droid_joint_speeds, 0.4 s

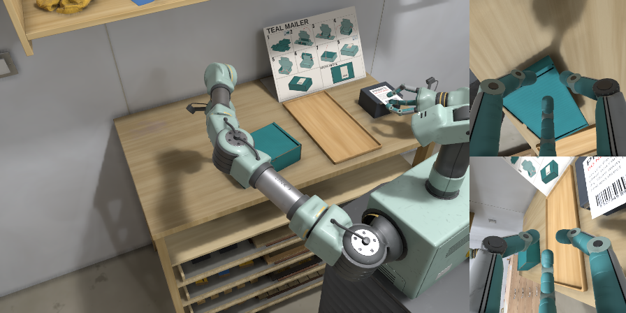R joints 103 99 -114 118 -55 12 -40, 484 -418 135, 85 44 -29, -33 3 -94, 26, tips 0 -21 147, 18 11 146, -18 10 147. L joints 104 18 -99 50 -116 107 -1, 677 175 155, 15 0 -99, 99 1 15, 36, tips 0 26 147, 22 -13 147, -22 -13 146. Torso joints 308. Base. Camera -279 690 1061, 63 -37 -68, -55 -83 -5

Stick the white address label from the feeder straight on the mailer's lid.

[0.07, 0.32, -0.24, -0.01, 0.27, -0.41, -0.33, 0.82, 0.000, 0.000, 0.000, 0.000, 0.000, 0.000, 0.000, 0.000, 0.000, 0.00, 0.00, 0.00, 0.00, 0.00, 0.00, 0.00, 0.74, 0.000, 0.000, 0.000, 0.000, 0.000, 0.000, 0.000, 0.000, 0.000, 0.000, 0.000, 0.000, 0.000]
